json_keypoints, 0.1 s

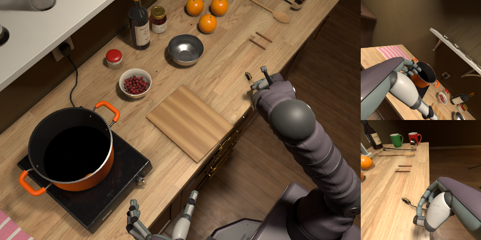R 492 -464 29, 60 2 -80, -20 -96 -17, 0, tips 18 32 121, 18 46 123, 7 35 71, -9 34 63, -22 33 57. L 405 174 406, 64 -67 -38, -66 -73 16, 114, tips 15 24 137, 21 -109 141, 4 -109 141, -13 -110 136, -28 -111 118. Camera 272 324 1190, 26 -37 -89, -78 -63 3
{"right": {"points": [419.5, -466.0, 125.2, 493.7, -454.4, 31.1, 489.6, -473.7, 27.6], "thumb": [17.6, 31.7, 121.0], "index": [17.7, 45.9, 122.7], "middle": [7.0, 35.3, 71.3], "ring": [-8.8, 34.0, 62.7], "little": [-22.3, 33.4, 56.6]}, "left": {"points": [328.2, 253.9, 452.3, 360.4, 125.0, 417.0, 449.5, 223.0, 395.3], "thumb": [15.0, 24.4, 137.4], "index": [21.1, -109.3, 140.6], "middle": [4.0, -109.3, 140.5], "ring": [-12.6, -110.0, 135.9], "little": [-28.1, -111.1, 118.1]}}

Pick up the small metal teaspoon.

{"right": {"points": [414.3, -471.2, 118.9, 491.0, -453.9, 27.6, 486.7, -473.3, 22.7], "thumb": [17.8, 33.8, 120.0], "index": [17.9, 44.0, 121.7], "middle": [6.9, 35.5, 71.6], "ring": [-8.8, 33.9, 62.8]}, "left": {"points": [328.4, 254.1, 452.2, 360.5, 125.2, 416.9, 449.6, 223.3, 395.3]}}
